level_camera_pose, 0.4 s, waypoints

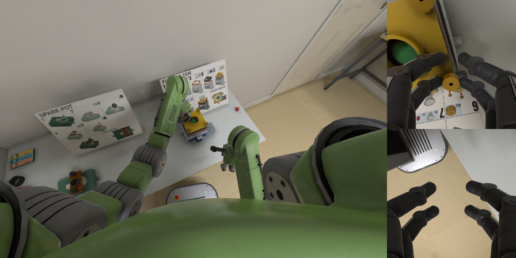R 156 671 171, 0 100 0, 16 0 99, 37, tips 18 -27 146, 18 26 147, -18 26 146, -18 -26 146. L -66 694 415, 0 100 0, -99 0 -13, 14, tips 19 15 146, 18 -15 146, -18 -19 147, -18 18 147. Base. Camera 855, 0 89 45, 100 0 0
R539668293500600500516500599037t500500500i500500500m500500500r500500500 L483674354500600500401500487014t500500500i500500500m500500500r500500500 B500500500

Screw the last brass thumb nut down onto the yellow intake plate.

Rt500499501m500499500r500501500 L481674354500600500410500543000t500488495i500515493m500521491r500480492
